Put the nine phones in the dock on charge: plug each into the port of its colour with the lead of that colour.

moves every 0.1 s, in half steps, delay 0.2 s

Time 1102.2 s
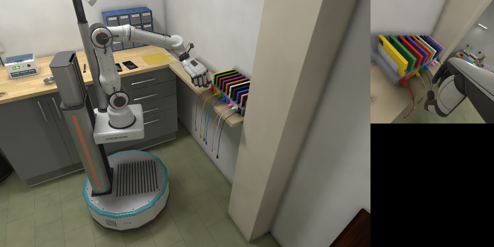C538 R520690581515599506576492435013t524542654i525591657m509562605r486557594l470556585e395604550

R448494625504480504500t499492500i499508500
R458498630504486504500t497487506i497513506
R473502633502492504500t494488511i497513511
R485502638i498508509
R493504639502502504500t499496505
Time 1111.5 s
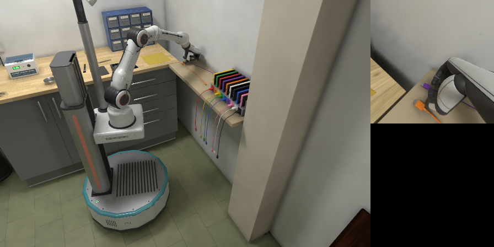C538 R505710711488598518574497567004t525548655i525585657m509561605r486557594l470555584e432621594

Rt500501500i500499500m500500501r501500500l500501500
Rt500504499i500497499m500500499r500500498l500500498
Rt500499501i500502501m500500503r500500502l500499502
Ri500501501
Rr500500502
hold
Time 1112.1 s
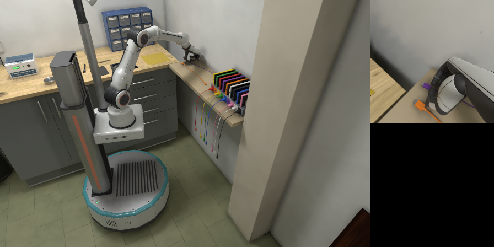C538 R505711711488598518574497567001t524550654i526583656m509561604r486557593l469555584e432621594

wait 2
R498498496t500503501i500497500
Rt500505500i500495500
Rt500505500i500495500
Rt500504500i501494500
Rt500500499i500498498m500501500
Rt500504497i501494496m500501497r500500497l501501497
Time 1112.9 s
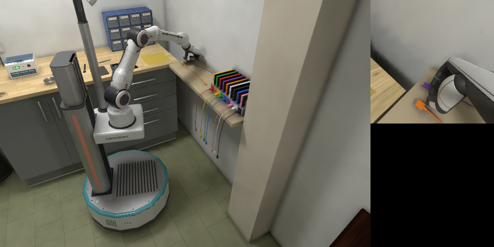C538 R505711711488598518574497567000t524553655i526581658m509561606r486557594l469555585e432621594

Rt501508495i502491494m500499495r500500496l501501496
Rt502510495i502490495m500500495r500500496
Rt502511495m500500495r500500496l501501496
Rm500500495r500500496
Rm500500496r500501496l501501497
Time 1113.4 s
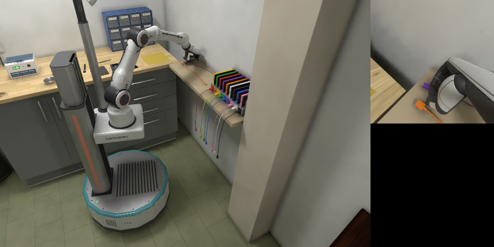C538 R505711711488598518574497567000t524552655i526580657m509561600r486557590l470556581e432621594

Ri502489494m500500496r500501496l500501497
Rm500500496r500501496l500501497
hold
Rm500500496r500501496l500501497
hold
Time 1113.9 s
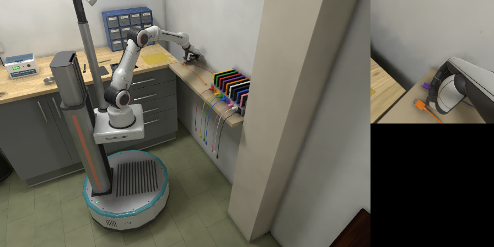C538 R505711711488598518574497567000t524552655i526581657m509562594r486558584l470558576e432621594

Rm500501497r499501497l500501497
Rm500502498r499502498
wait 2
R500494496
R500490496
R502486494
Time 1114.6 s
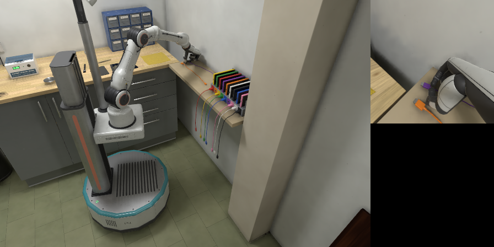C538 R505711711488598518574497567000t524552655i526581657m509564589r486560579l469559572e432621594

R503482494
R505480492
R503482492
R502486494
R502490496
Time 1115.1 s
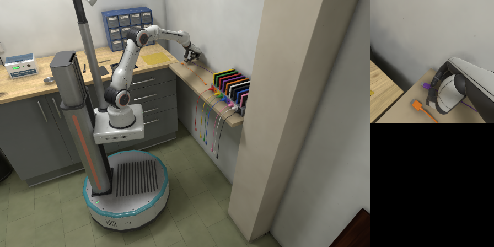C538 R506707710488598518574497567000t524552655i526581657m509564589r486560579l469559572e432620593

hold
R500496498
R498496498
hold
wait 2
R498502498
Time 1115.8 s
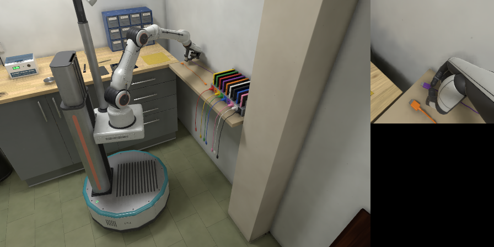C538 R506706709488598518574497567000t524552655i526581657m509564589r486560579l469559572e432620593

R498508498
R498516498
R500518498
R500516496
R498510496t501508497i501492496r500501500
R498504498t500503499i500497499
